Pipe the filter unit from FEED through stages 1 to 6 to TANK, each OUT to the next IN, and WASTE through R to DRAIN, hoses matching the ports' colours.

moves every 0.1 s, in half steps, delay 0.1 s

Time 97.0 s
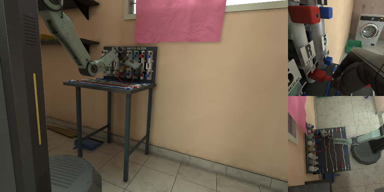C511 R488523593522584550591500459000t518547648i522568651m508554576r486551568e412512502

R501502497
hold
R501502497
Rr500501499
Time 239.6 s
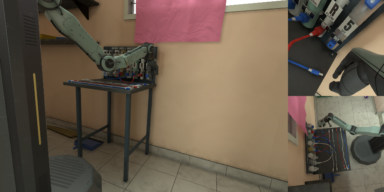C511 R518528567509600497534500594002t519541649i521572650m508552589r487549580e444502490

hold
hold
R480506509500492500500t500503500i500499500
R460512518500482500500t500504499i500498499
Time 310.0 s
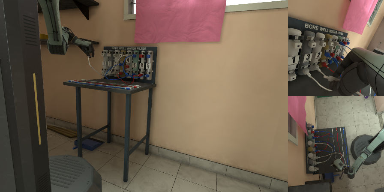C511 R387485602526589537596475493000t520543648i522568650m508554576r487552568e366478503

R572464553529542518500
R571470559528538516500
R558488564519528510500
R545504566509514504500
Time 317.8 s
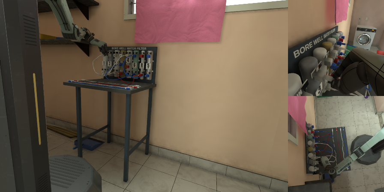C511 R408481628530584545590491458000t517548648i521568652m508553577r487550569e373453529

R501500506
R503500501
R501500495
R501498495
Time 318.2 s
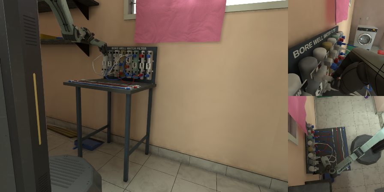C511 R408481628529584547591491459000t518547648i522568652m508554576r487551568e373456527

hold
hold
Rr500501500
R500498496t504526489i505469486m500500502r500500502
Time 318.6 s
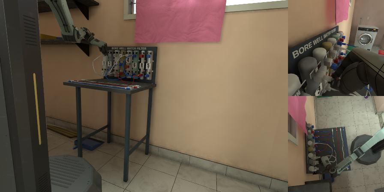C511 R408481628529583547591491460000t518547648i522567652m508554576r487551568e373457526

R499498494t503510496i502486494m500499507r500499506
Rt501497500i499502498m500498510r500499506
R494490490t501495500i499505499m500500507r500497508
R490476483t500495500i499505499m500500503r500499506
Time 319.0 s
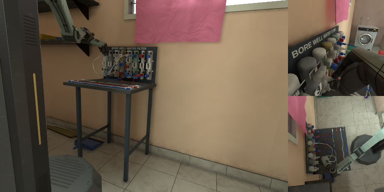C511 R408480627529584547591491460000t520543649i522569650m508552585r487549575e373458526

R485456474i499504500m500500503r500499505
R481444467498498501500t500499500i500501500m500500503
R476448463497488506500
R474458459494478513500m500500502
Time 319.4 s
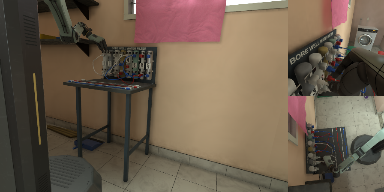C511 R403470620525584547593493464003t520540649i521572650m508552588r487548580e372461523

R475464457492470514500
R475472457492460514500
R472484456492454514500
R470492452493448511500
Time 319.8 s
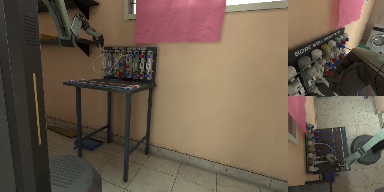C511 R396464610502589546600502492003t520540649i521572650m508552590r487548580e374468516

R466496446495444507500
R462506439498440504500
R459518433500440500500
R455532426501440497500
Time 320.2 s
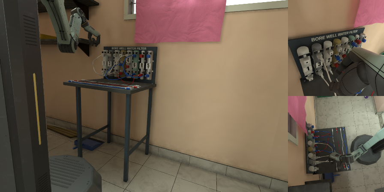C511 R387465597480589540593504535002t520540649i521572650m508552590r487548580e378480503

R451544420501440497500
R449554412502444499500
R448562410503448501500
R447568413504452502500
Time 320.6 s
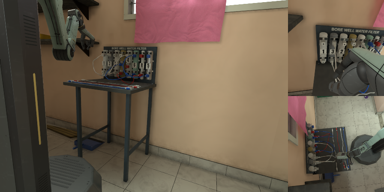C511 R375476578467589531570501571002t520540649i521572650m508552590r487548580e381492480

R449570416503456505500
R454570420504460507500
R456568424505464509500
R465554439505474509500
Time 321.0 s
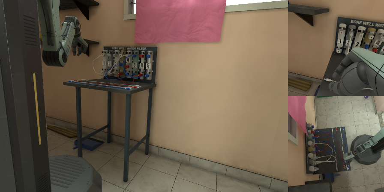C511 R364490560456587522545500589002t520540649i521572650m508552590r487548580e384498452

R482528469503486505500
hold
R501502502
hold
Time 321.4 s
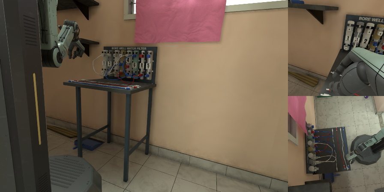C511 R362494555453586520539500592002t520540649i521572650m508552590r487548580e384498445

hold
R500500500
R500506500e500508500
R501518502e500518500
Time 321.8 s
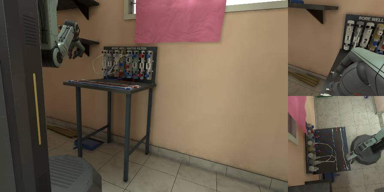C511 R362494555453586520540500592002t520540649i521572650m508552590r487548580e384499445

R500532500e500532500
R500544500e501540497
R500552500e500542493
R500548500e500540496
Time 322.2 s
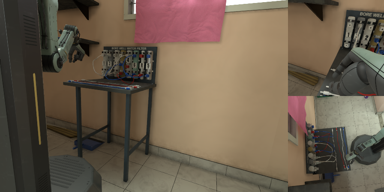C511 R362504555453586520540500592002t520540649i521572650m508552590r487548580e384507445

R500542500e500540500
R500538500e500540500
R500538500e500540500
R500540500e500540500
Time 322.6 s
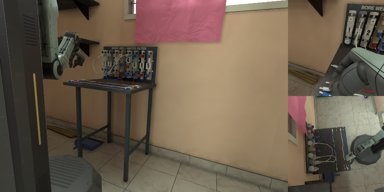C511 R362513555453586520540500592002t520540649i521572650m508552590r487548580e384516444

R500538500e500540500
R500540500e500540500
R500540500e500540500
R500540500e500540500
